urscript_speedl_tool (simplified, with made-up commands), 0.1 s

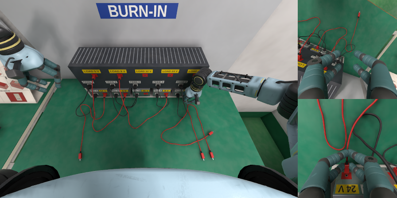R 248 602 386, 0 100 6, -100 0 -2, 0, tips 19 -2 128, 19 6 131, -19 9 131, -19 -12 131. L -348 303 265, 0 100 0, -91 0 -42, 28, tips 18 22 131, 19 -22 131, -19 -22 131, -19 22 131. Base. Head 0 57. Camera 651, 0 84 55, 100 0 0

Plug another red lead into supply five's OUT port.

right: speedl(in_tool([-0.028, -0.003, -0.001, 0.00, -0.03, 0.04]), a=5)
right: rq_move(255)
right: set_thumb([0.000, 0.000, 0.000])
right: set_index([0.000, 0.000, 0.000])
right: set_middle([0.000, 0.000, 0.000])
right: set_ring([0.000, 0.000, 0.000])
left: speedl(in_tool([0.000, 0.000, 0.000, 0.00, 0.00, 0.00]), a=5)
left: rq_move(190)
left: set_thumb([0.000, 0.000, 0.000])
left: set_index([0.000, 0.000, 0.000])
left: set_middle([0.000, 0.000, 0.000])
left: set_ring([0.000, 0.000, 0.000])
set_base([0.000, 0.000, 0.00])
set_head([0.00, 0.00])
